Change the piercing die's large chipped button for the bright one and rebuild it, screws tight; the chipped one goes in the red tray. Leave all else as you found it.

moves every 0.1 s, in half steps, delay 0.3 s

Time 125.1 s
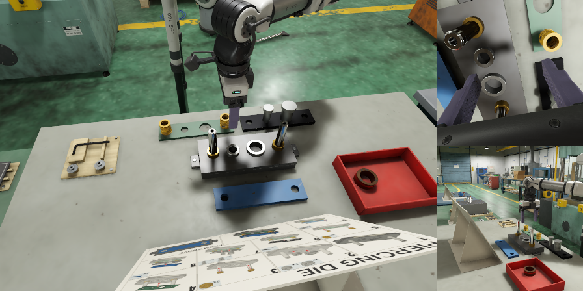C552 R502608365499600499487500599074e566561429

R431562540
R444552535
R459538525
R480518513
hold
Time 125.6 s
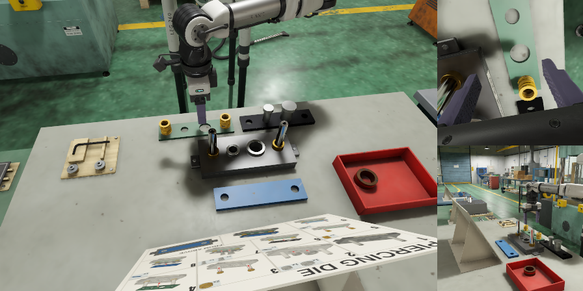C552 R484622375500600500487500599074e562565422

R500500500
hold
R502506499
R502526499
R502548499497500499500
R500566500
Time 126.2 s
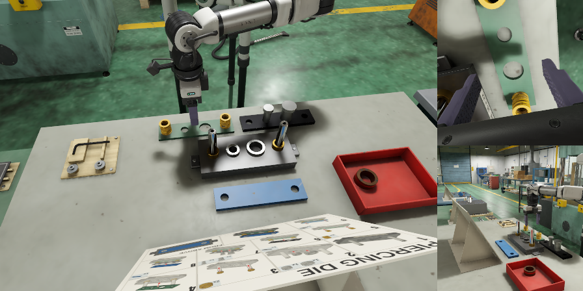C552 R482624377500600500487500599074e561566421

R501570502
R501554502
R500534500
R500516500
hold
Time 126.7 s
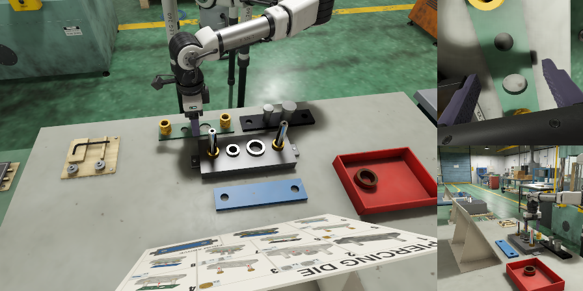C552 R482639377500600499487501599074e561573420

hold
R500500500500500500460
R500500500500500500460
R500500500500500500460
hold
R500500500500500500460
R500500500500500500460
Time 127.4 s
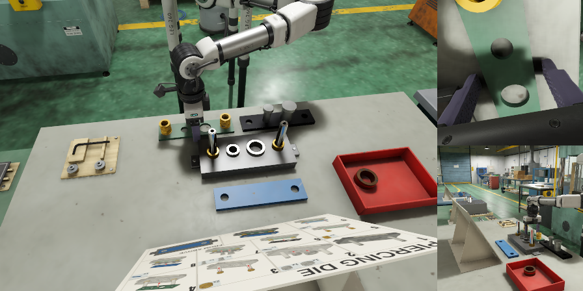C552 R482642377500600499487501599070e561574420

R500500500500500500490
R500500500500500500490
R500500500500500500490
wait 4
R502480499
R503456498
R507430493
R516412488e505470511
R523406481e507468515
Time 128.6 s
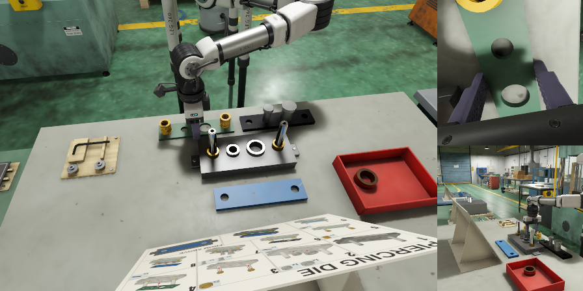C552 R482640377500600499487501599056e561572420

R530408477e505462516
R539412471500500500500e503460517
R544418465
R556432458
R567448452
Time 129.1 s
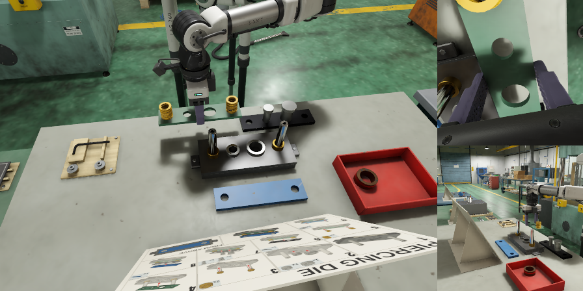C552 R488618372500600499487501599056e563563424

R573466448
R574480445
R572490446
R565496453
R544510468
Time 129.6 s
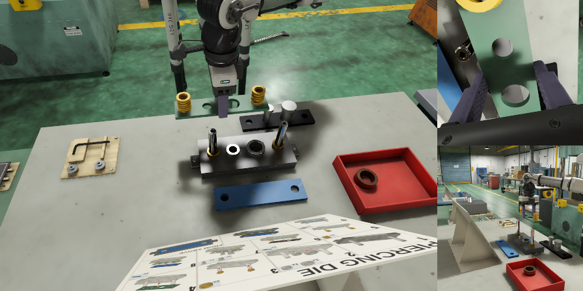C552 R505604360500600500487500599056e564560427

R521520485
R507516496
hold
hold
R498494501
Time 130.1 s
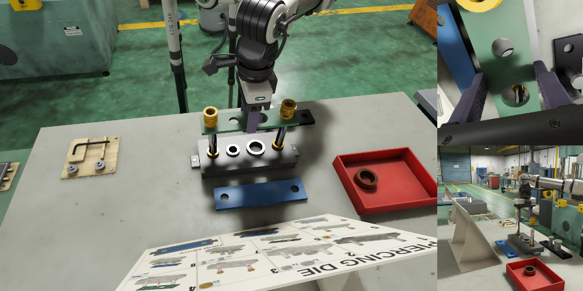C552 R517607351500600499487501599056e565562427

hold
hold
R500496500502500499500
R501502502
R499506503502500499500
R499506503
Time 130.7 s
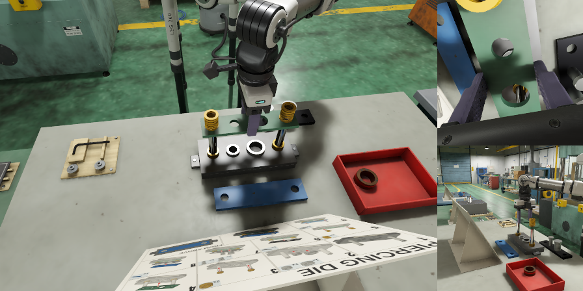C552 R517608351500600500487500599056e565562427

R498506501
R500506500
R500506500
R498504501
hold
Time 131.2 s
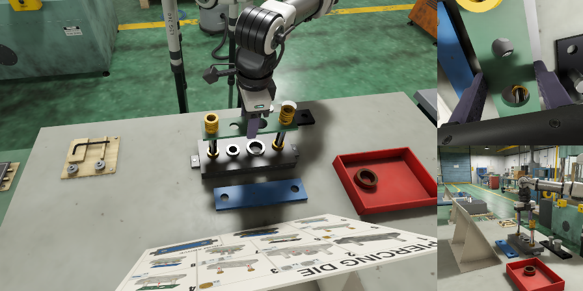C552 R517611351501600501487499599056e565564426

hold
R500494500
hold
R500502500
R500516500
R500532500
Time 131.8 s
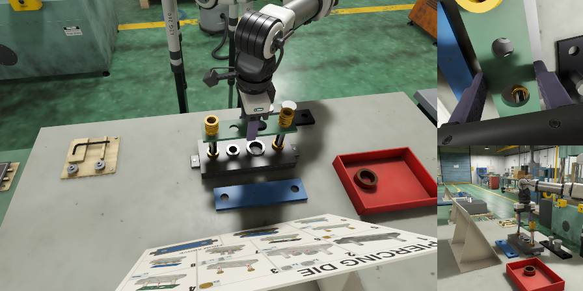C552 R517612351501600501487499599056e565564426

R498538501
R498538501
R500538500
R500536500
R498530501
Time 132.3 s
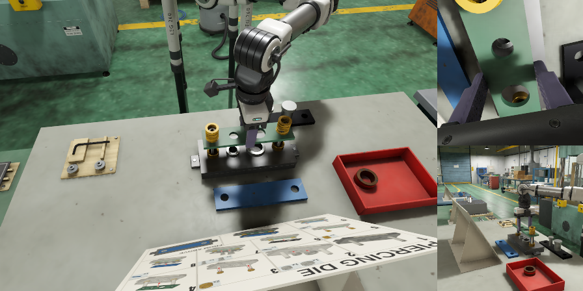C552 R517621351500600501487499599056e566569426

R498520501
R498514501
R500508500
R500502500500500500500
hold
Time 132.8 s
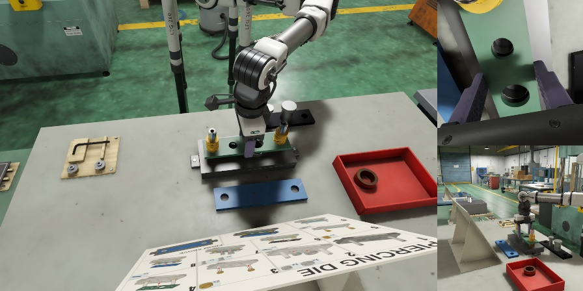C552 R517630351501600501487500599056e566573426

hold
R500496500
hold
hold
hold
R500494500
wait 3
R500500500500500500518
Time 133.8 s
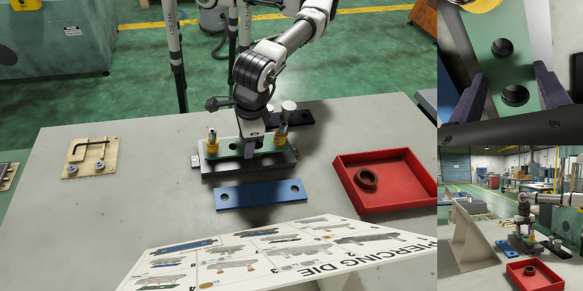C552 R517630351501600501487500599056e566573426

hold
hold
hold
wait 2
R500496500
R500478500
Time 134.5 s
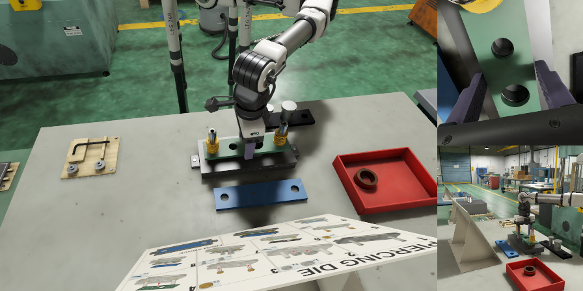C552 R517630351501600500487500599073e566573426

R498456501
R498432501
R502418503
R516422518
R532434537
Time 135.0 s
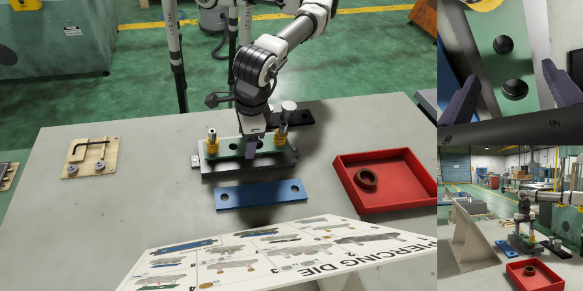C552 R517624351501600501487500599074e566568426

R550456558
R563480576
R569506582499500503500
R568522580
R565538578
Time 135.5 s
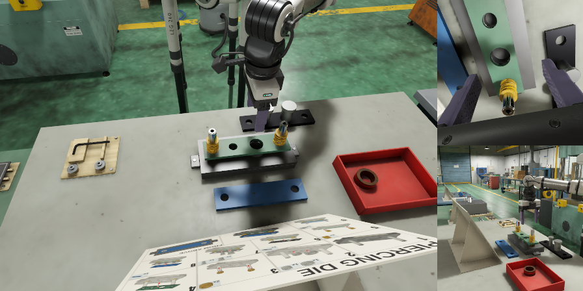C552 R525607361501600500487500599074e572562439

R559548572
R547548558
R534540540
R517522520
R504508507
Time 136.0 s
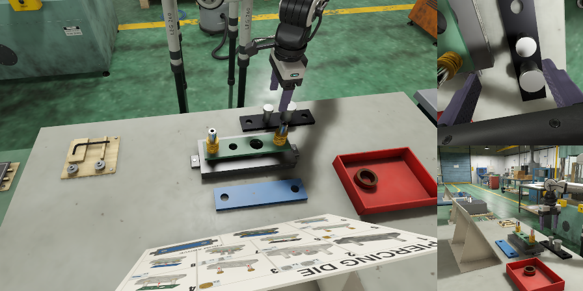C552 R542615381500600499487501599074e582569463

hold
R500500500
R500502500
R500518500
R500538500
R501560502
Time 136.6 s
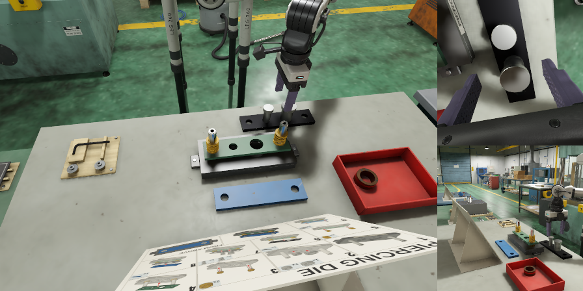C552 R545620385500600500487500599074e583570467

R501574502e504544502
R501572502500498500500
R500560500
R500542500
R500528500
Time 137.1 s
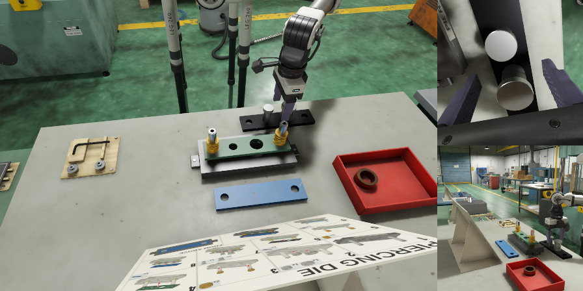C552 R545635385500600500486500599074e583579467

R500514500
hold
hold
R500500500500500500460
R500500500500500500460
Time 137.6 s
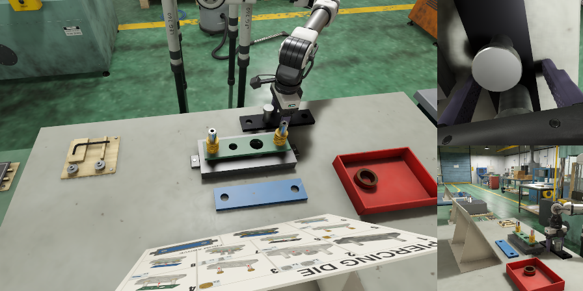C552 R545641385500600500486500599074e583582467

R500500500500500500460
R500500500500500500460
R500500500500500500460
R500500500500500500490
R500500500500500500490
R500500500500500500490
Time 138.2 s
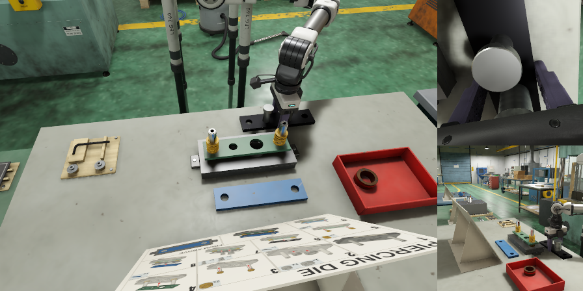C552 R545642385500600500486500599056e583582467

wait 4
R500482500
R500464500
R500448500
R500440500
R502448499
R500460500
R499454498
R497432495
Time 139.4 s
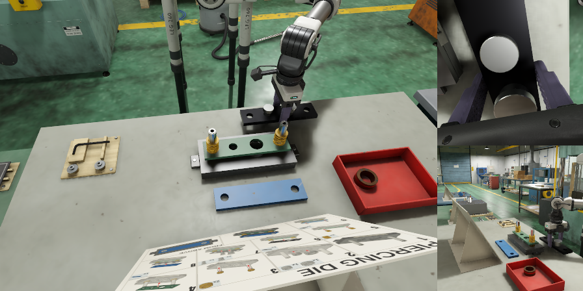C552 R545632385500600500486500599056e583576467

R488416484
R480406475
R472400466
R469402461
R462412453
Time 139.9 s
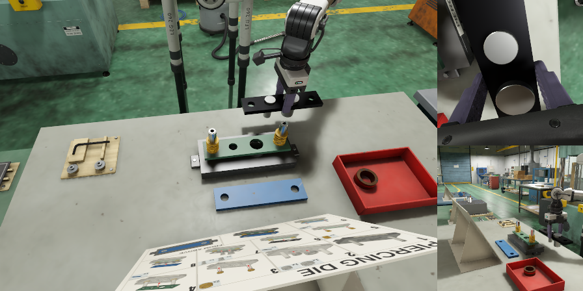C552 R543618383500600500486500599056e582568463

R454422444
R446440435
R441458428
R439476425
R441488428
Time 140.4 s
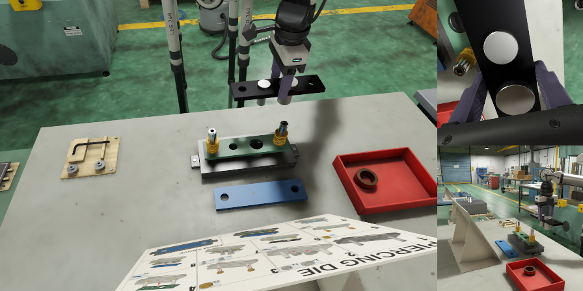C552 R533597370500600500486500599056e574557446

R454498444
R468508463
R485522483
R498530497
R504532502
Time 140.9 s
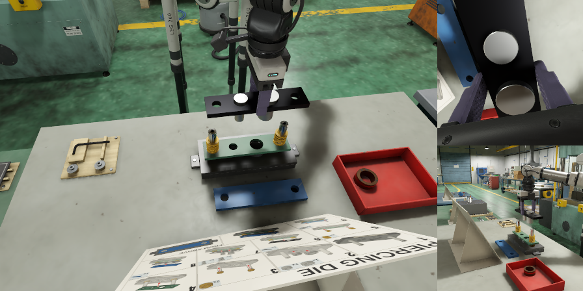C552 R519596353500600500486500599056e564555428

R502526503
R499512503
R499496503
hold
hold
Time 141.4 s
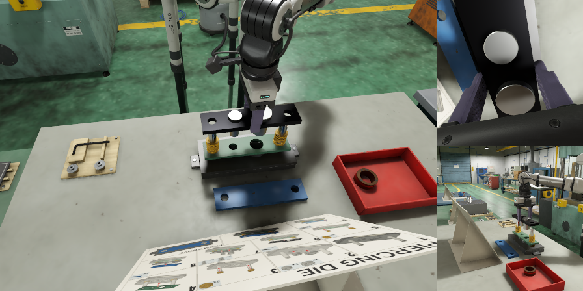C552 R518606351500600500486500599056e565560428

hold
hold
R500486504
hold
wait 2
R498488501500502500500
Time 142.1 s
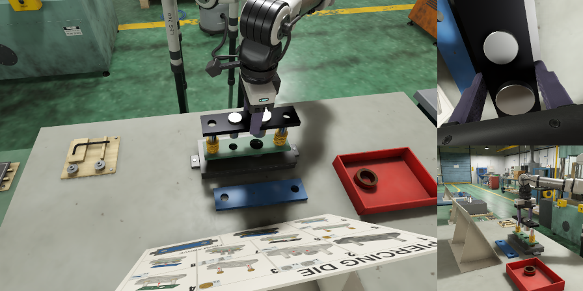C552 R518606351500600500486500599056e565560428

R498492501
R498498501
R499500503
R499500503
R499498503499500503500
R498500501
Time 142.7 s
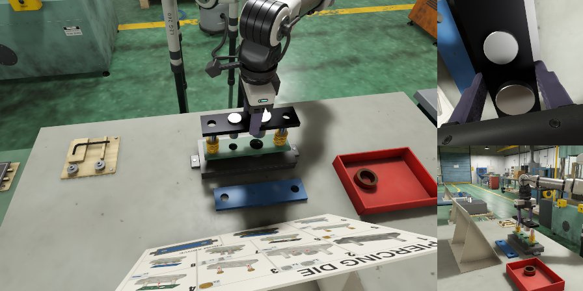C552 R518608351500600500487500599056e565561428

R498500501
R499500503
R499498503
R501494502
hold
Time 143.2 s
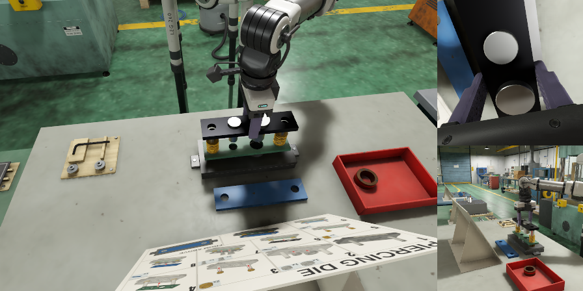C552 R518611351499600500487500599056e566563428

hold
R498488501
hold
hold
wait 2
R497488499
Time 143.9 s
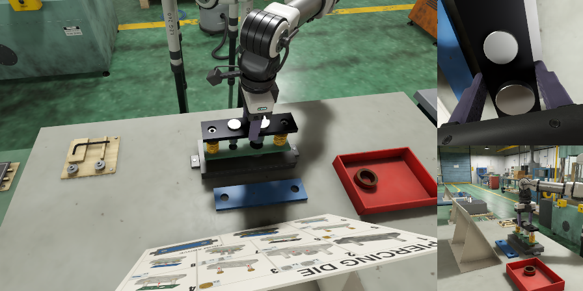C552 R518612351499600500487499599056e566563428

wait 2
R498502501
R498516501
R497520499
R497514499
R497508499
R497504499
hold
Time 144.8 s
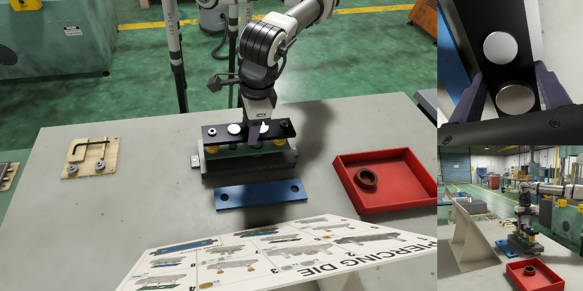C552 R518617351499600500487499599056e566566428

R496494500
hold
hold
R500488500500500500500
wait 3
R499488503
hold
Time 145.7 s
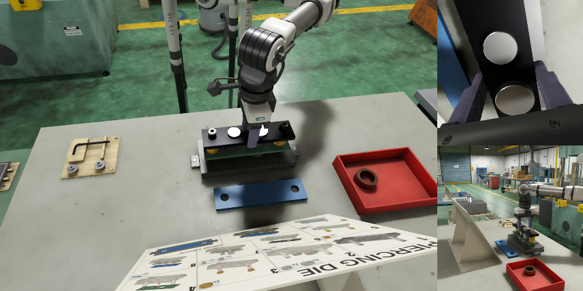C552 R518619351499600500487500599056e566566428

hold
hold
R500498500500500500518
hold
hold
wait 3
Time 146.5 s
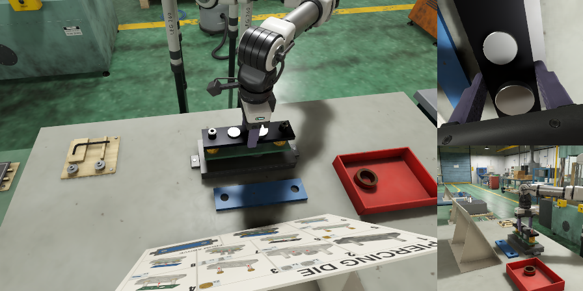C552 R518619351499600500487500599056e566566428

R500498500
R498482501
R498464497
R500446488
R505444474
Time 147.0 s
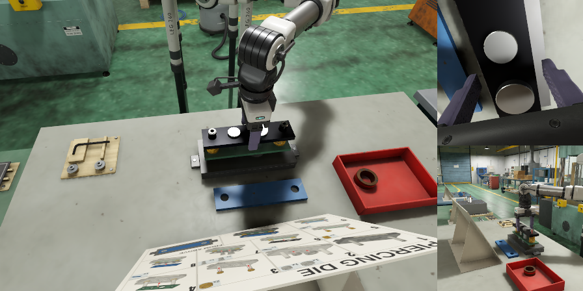C552 R518617351499600500487500599074e566565428

R511462446
R517490421
R520522415
R519544420499500498500
R516562431
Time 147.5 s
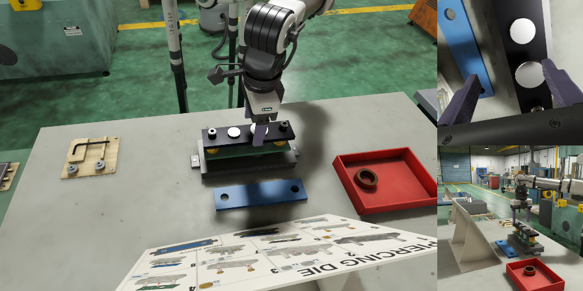C552 R520607341499600500487500599074e560561421

R513570440
R509562457
R506546472
R504524488499500498500
hold
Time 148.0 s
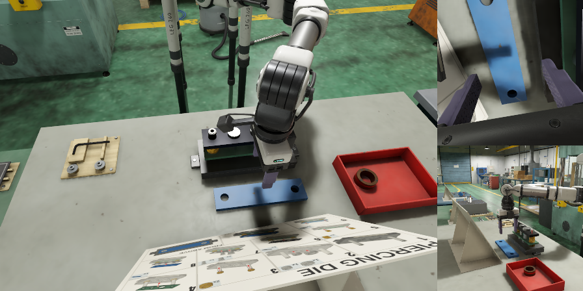C552 R523622323499600500487500599074e550569410

hold
R500500500
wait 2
R501500497
R501502497
hold
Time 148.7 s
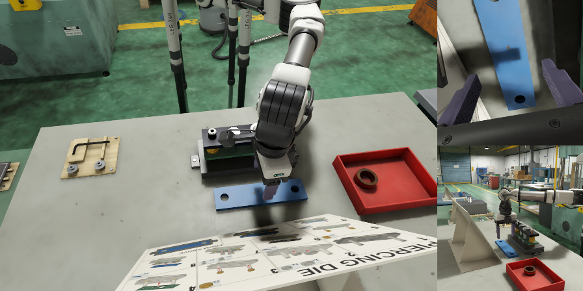C552 R524624322500600500487500599074e549571409

hold
hold
R500522500
R499546503
R499564503500502500500
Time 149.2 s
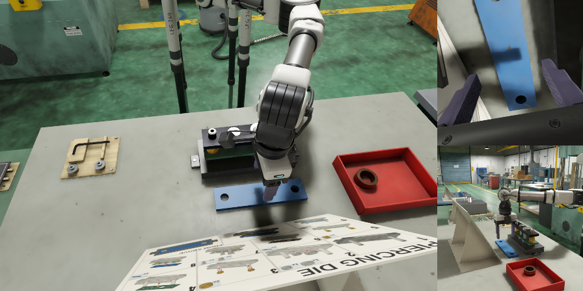C552 R524625322500600500487500599074e549571408

R500566500
R500554500
R500536500
R500516500
hold
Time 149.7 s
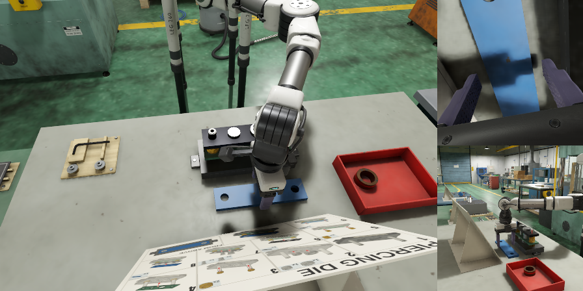C552 R524639322500600500488500599074e550578408

hold
R500500500500500500460
R500500500500500500460
R500500500500500500460
R500500500500500500460
R500500500500500500460
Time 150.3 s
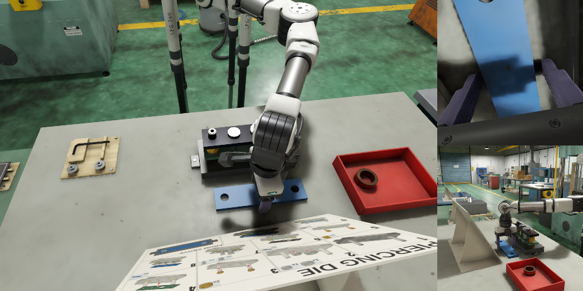C552 R524641322500600500488500599072e550579408

R500500500500500500490
R500500500500500500490
R500500500500500500490
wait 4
R500480500
R499458503
R498428508
R496404517
R494398525
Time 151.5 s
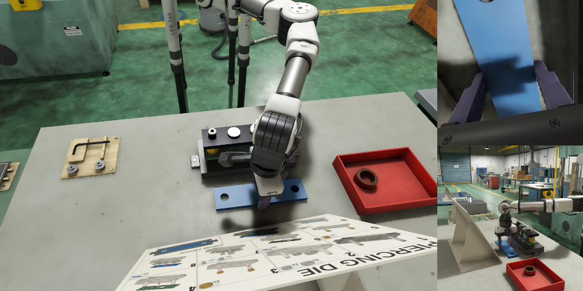C552 R524640322500600500488500599056e550578409

R494400532
R491406539
R489410547500498500500
R485424563
R484440576
